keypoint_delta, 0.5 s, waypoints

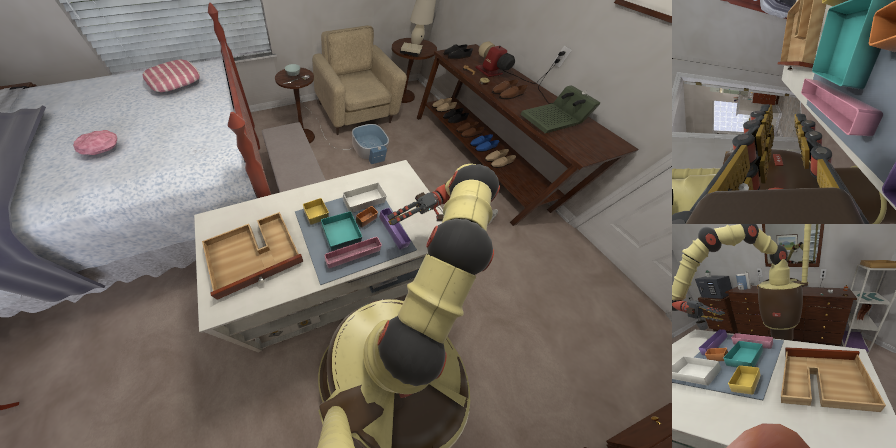R 239 831 561, -90 23 -38, 12 95 29, 26. Camera 1029, 0 84 55, 100 0 0

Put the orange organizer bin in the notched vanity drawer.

R452477547557580449553562483
